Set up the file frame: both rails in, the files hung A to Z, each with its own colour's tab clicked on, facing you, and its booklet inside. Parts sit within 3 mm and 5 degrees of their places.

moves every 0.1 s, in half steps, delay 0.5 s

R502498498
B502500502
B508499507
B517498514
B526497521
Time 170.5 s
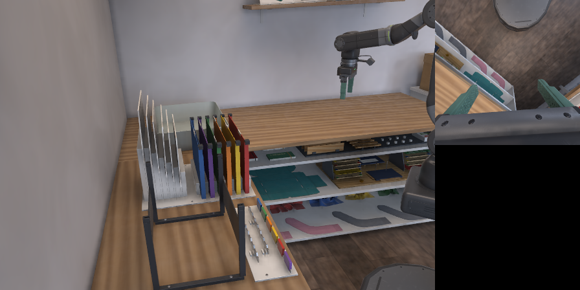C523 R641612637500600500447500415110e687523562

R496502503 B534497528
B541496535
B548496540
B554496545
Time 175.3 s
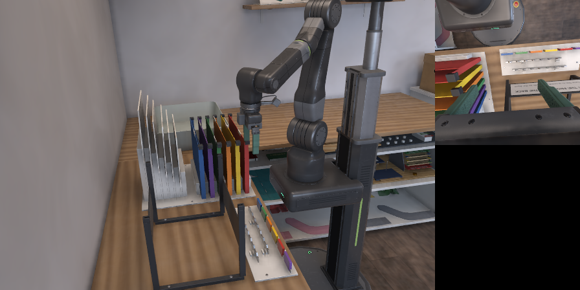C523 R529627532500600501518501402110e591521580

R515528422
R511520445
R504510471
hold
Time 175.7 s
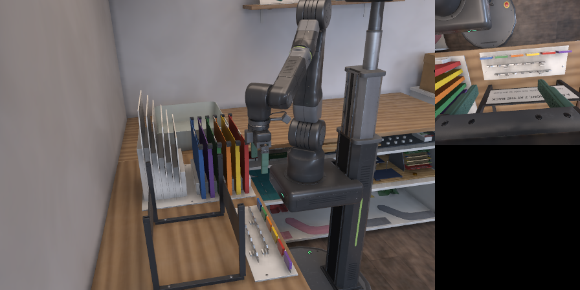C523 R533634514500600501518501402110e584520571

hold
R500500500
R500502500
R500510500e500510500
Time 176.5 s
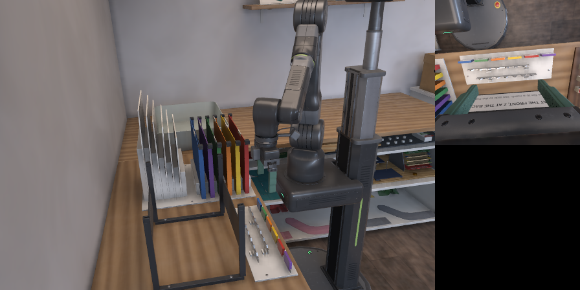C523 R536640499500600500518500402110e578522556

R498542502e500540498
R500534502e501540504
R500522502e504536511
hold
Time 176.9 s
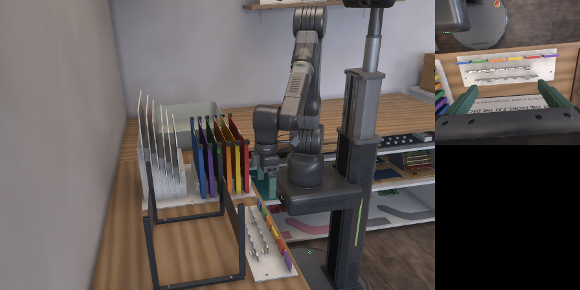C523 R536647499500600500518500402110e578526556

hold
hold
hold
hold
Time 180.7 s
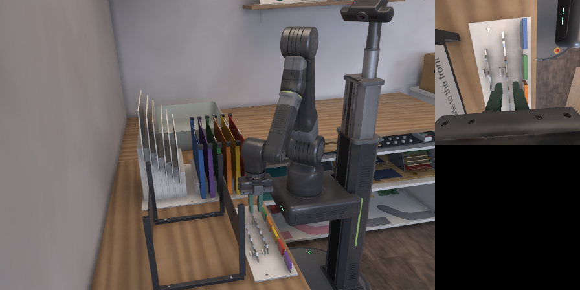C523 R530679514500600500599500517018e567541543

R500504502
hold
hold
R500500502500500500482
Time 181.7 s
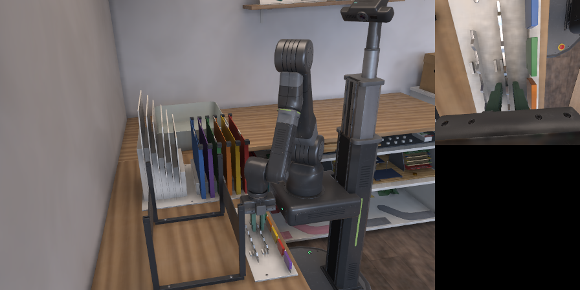C523 R531692508500600500599500517018e560548528

R500474502
R502452502
R504428501
R507410503
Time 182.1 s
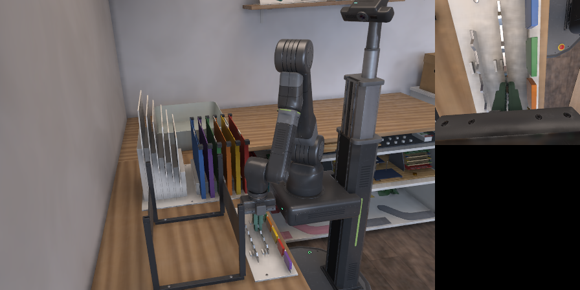C523 R531692508500600500599500517004e560548528

R509398504
R509392502498502500500
R508390500500504500500
R505392495500510500500
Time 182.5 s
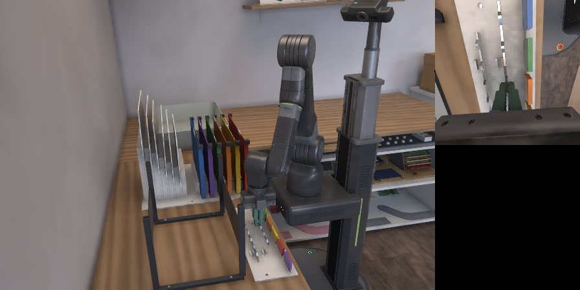C523 R531685508500600500599500517004e563545533

R504392489500520500500
R501394484500528498500
R498394478502536498500
R490400469502542500500
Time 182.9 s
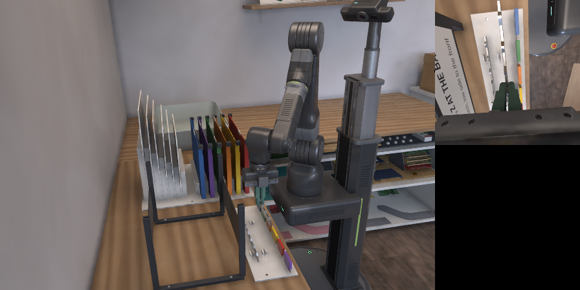C523 R533660508500600500599500516004e577537558

R477406458500548500500
R462426444500552498500
R444452432502554498500
R432478424502554500500
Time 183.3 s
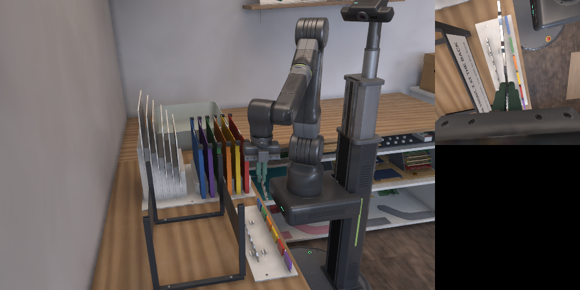C523 R533637505500600500600500496004e583536570

R425492421500552500500
R426498423500550500500
R426498423500550500500
R426498423500548500500
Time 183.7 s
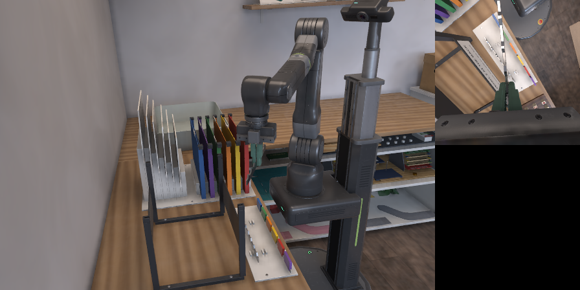C523 R526621494501600501591499460004e580536563

R426498423500548500500
R426498423498550502500
R428496425498550502500
R433500430500546500500
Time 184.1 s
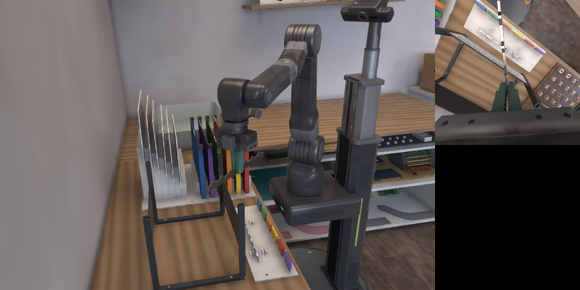C523 R512620479502600501573499432004e571539549

R438510437500542500500
R456522452500530500500
R477532476498516500500
R493530495
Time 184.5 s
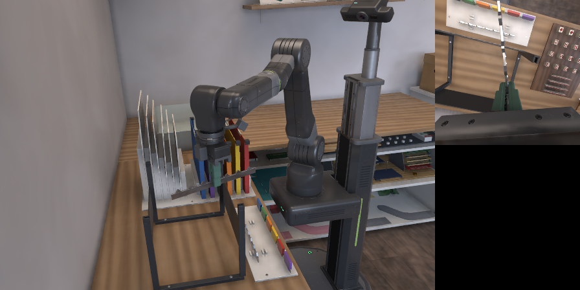C523 R496620461502600501544500410004e559547531

hold
R502500502500500500500
hold
R502498502
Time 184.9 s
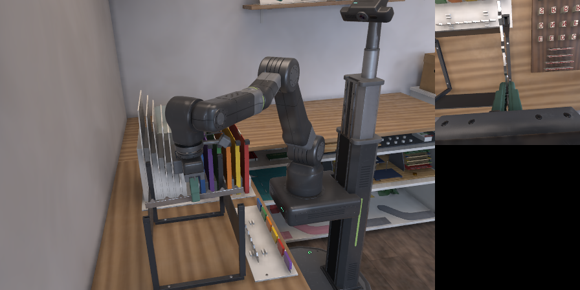C523 R485624449503600501518500402004e548558516

hold
hold
R503496504
hold
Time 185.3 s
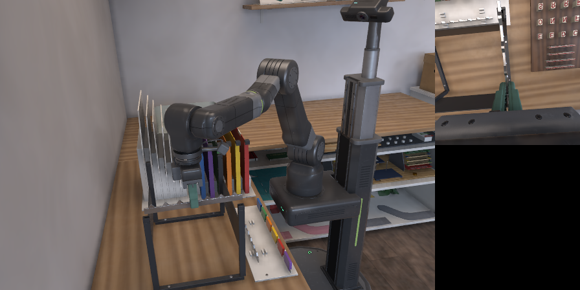C523 R484627449503600500517500401004e547560515

R503496504
hold
R502496502
hold
R502502502
R502510502
R502512502
R502510502
R498504500
R496502501500500502500
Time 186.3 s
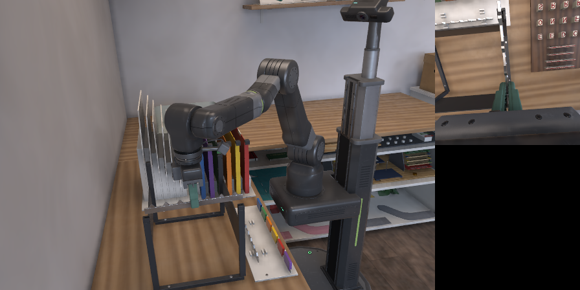C523 R484627449503600500517500401004e547560515

R496504501499500504500
R500508502499500506500
R501512504499500504500
R500514502
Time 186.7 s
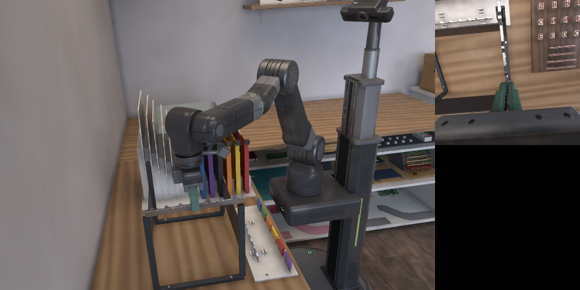C523 R485630449503600500517500401004e547560515

R500510502
hold
hold
hold
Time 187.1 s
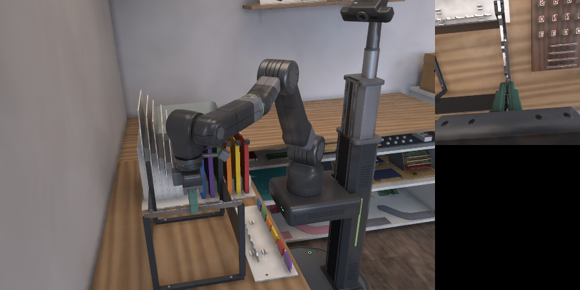C523 R484631448500600500517500401004e547560515

R500500502500500502514
hold
hold
hold
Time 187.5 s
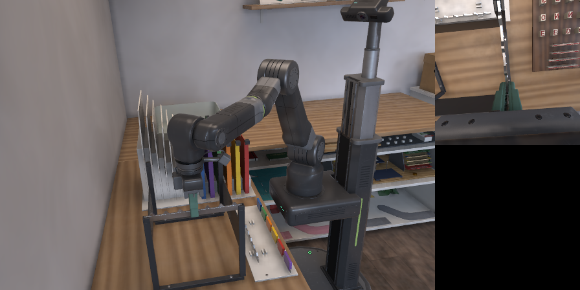C523 R484634448500600500517500401004e547560515

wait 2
R502484502
R500464502
R511444512500494500500
R529434531500484500500
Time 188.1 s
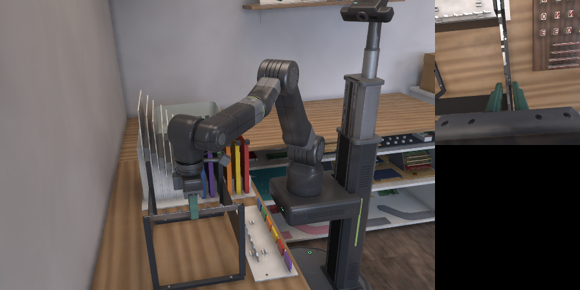C523 R483634448500600500517500401018e547560515

R551444551500474502500
R571470568503464504500
R578492576503458505500
R581498580503456505500
R581498580503456505500
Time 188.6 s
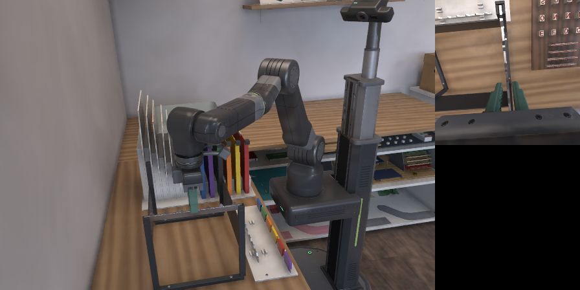C523 R485626450500600500520500402018e550557518

R581496580505456503500
R581496578505456503500
R579498578505456503500
R575508579505454505500
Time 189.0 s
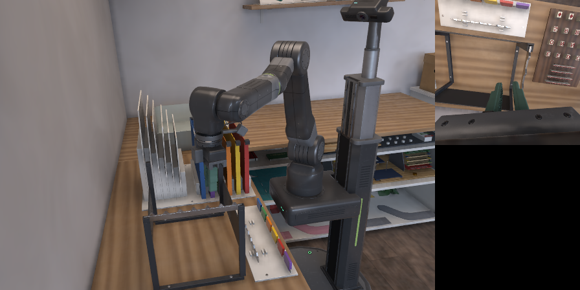C523 R499621464496600501546503411018e563545535

R569524580505452505500
R552548575503450504500
R529574564503452504500
R508592549505456503500
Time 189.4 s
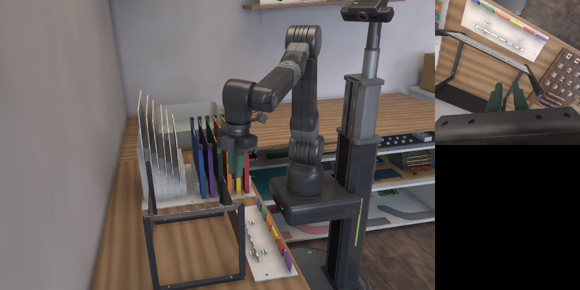C523 R516620480492600502572507431018e576538553

R493600538505460503500
R484604532503464504500
R482604530503466504500
R481604528503466504500
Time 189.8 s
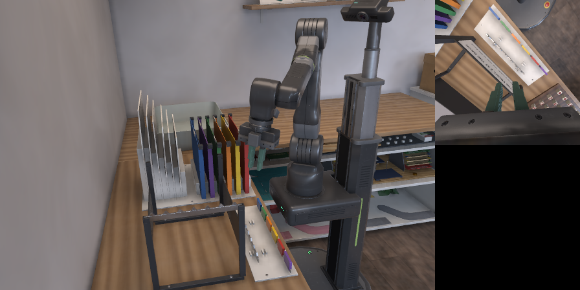C523 R528626494488599501589511456018e582536567

R481604528503466504500
R485590525501468504500
R488570523501476504500
R493542516500486502500
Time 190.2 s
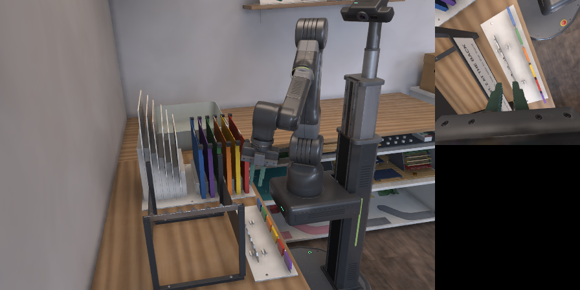C523 R528646503486599500598514486018e581536565

R497518507
hold
hold
hold
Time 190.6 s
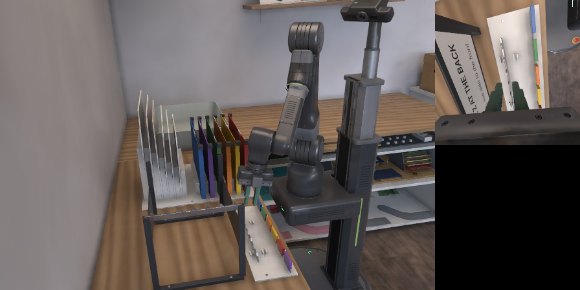C523 R524670509483599497598517513018e572539549

hold
R498500500
R498500498
hold
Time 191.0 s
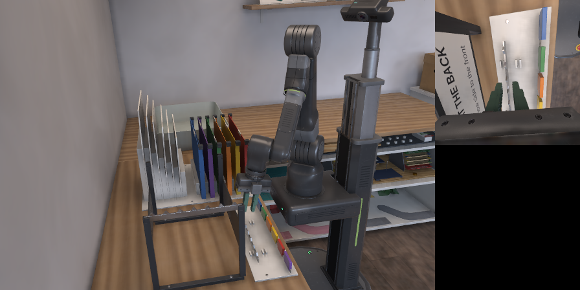C523 R523674511483599497597517517018e571540547

hold
hold
R500508488
R500520471500498498500
R499536455501498496500
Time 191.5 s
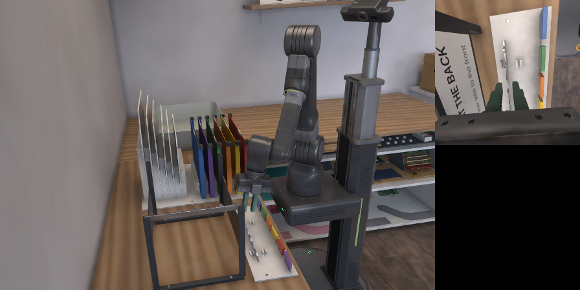C523 R523674510483599497597517516018e570540547

R498544449501500496500
R498548462
R498544478500500498500
R496538493
R496530499
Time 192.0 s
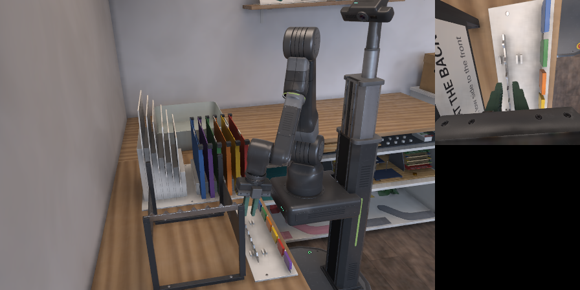C523 R523677506484599497597516517018e569541543

R498516502
hold
R500500502
hold
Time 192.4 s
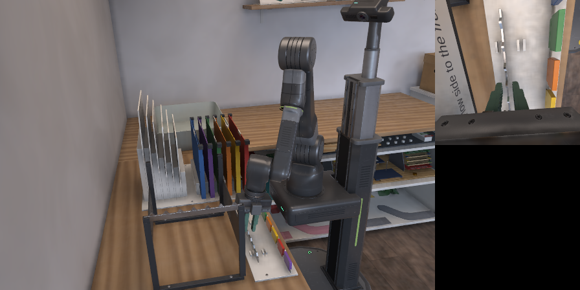C523 R522687499486599498598514517018e563547530

R500500502500500500482
R500498502
hold
hold
hold
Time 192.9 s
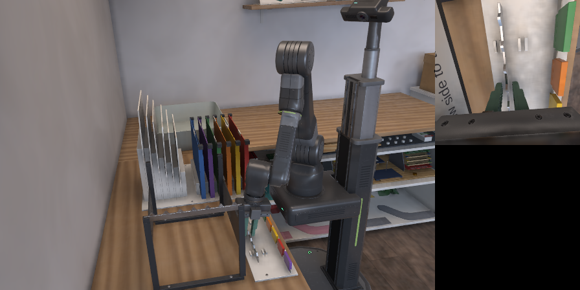C523 R522690499486599498598514517018e561549526

hold
R498496500
R498482502
R500464502
R505438503500500498500
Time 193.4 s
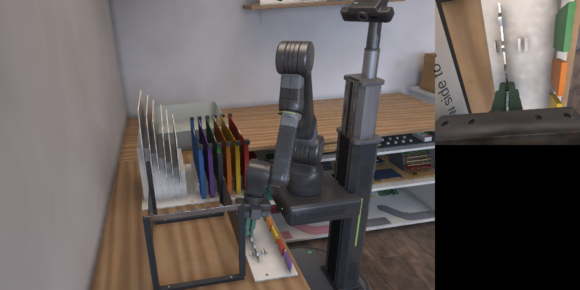C523 R522690499486599498598514517004e561549526

R509418504501500494500
R513402504500500492500
R515394503500500492500
R517390505500504492500
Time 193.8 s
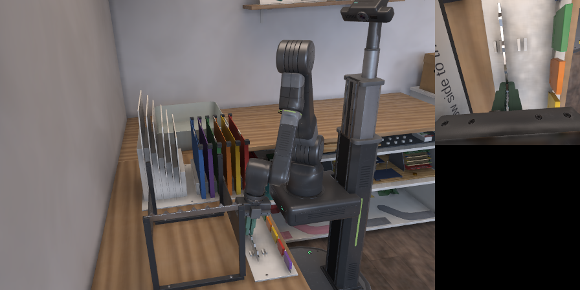C523 R522688499487599498598513517004e561548527

R516390509502510491500
R515390513502518491500
R516392517501526494500
R516392521501536494500
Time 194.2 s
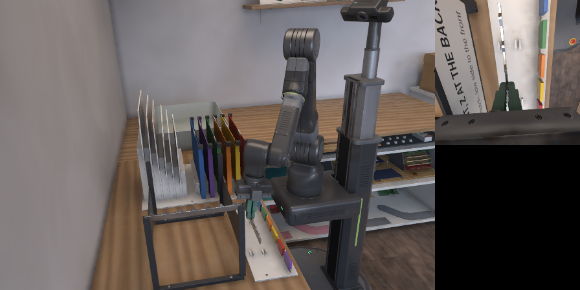C523 R524670499491600498598510517004e569541541

R511394524501542494500
R490404531501552496500
R462418536501560496500
R433446540500560498500
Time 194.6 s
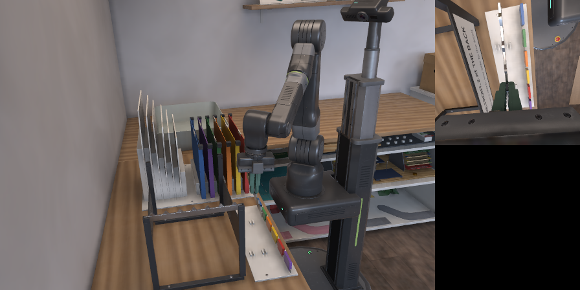C523 R528644502497600500600504505004e580536563

R411474542500558498500
R398492541502558500500
R396498539502556500500
R396500539502554500500
